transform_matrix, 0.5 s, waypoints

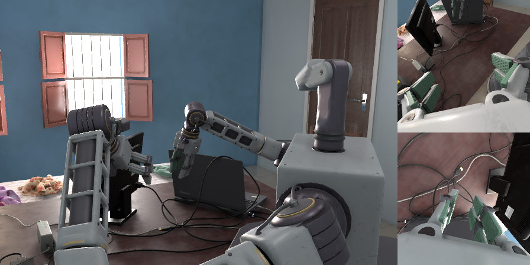R 549 -440 245, 32 -13 -94, 91 -25 34, 35. L 495 56 374, 10 -73 -67, -98 -17 4, 112. Camera 19 887 668, 32 -93 -19, -95 -33 1
right matrix: 0.276 0.908 0.315 0.549 0.960 -0.245 -0.135 -0.440 -0.045 0.340 -0.939 0.245; gripper: 0.035
left matrix: 0.148 -0.984 0.098 0.495 -0.660 -0.172 -0.731 0.056 0.737 0.043 -0.675 0.374; gripper: 0.112

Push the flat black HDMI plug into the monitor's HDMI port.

right matrix: 0.561 0.811 0.169 0.568 0.825 -0.564 -0.031 -0.419 0.070 0.157 -0.985 0.175; gripper: 0.029
left matrix: 0.147 -0.984 0.098 0.495 -0.659 -0.171 -0.732 0.056 0.738 0.043 -0.674 0.374
